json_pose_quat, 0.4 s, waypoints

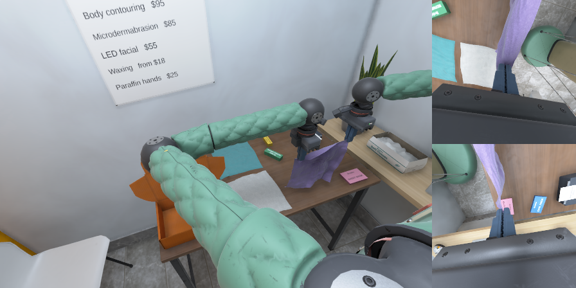R 524 -336 282, 0 0 -100, 100 -8 0, 2. L 544 -120 262, -1 -1 -100, -100 8 1, 1. Base. Camera 100 354 856, 74 -22 -64, -38 -92 -12
{"right": {"position": [0.524, -0.336, 0.282], "rotation": [0.001, -0.735, -0.678, -0.001], "gripper": 0.002}, "left": {"position": [0.544, -0.120, 0.262], "rotation": [0.006, 0.676, -0.737, 0.002], "gripper": 0.001}, "base": [0.000, 0.000, 0.000]}

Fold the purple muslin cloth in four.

{"right": {"position": [0.524, -0.337, 0.282], "rotation": [0.001, -0.735, -0.678, 0.000], "gripper": 0.005}, "left": {"position": [0.544, -0.118, 0.261], "rotation": [0.004, 0.677, -0.736, 0.000], "gripper": 0.000}}
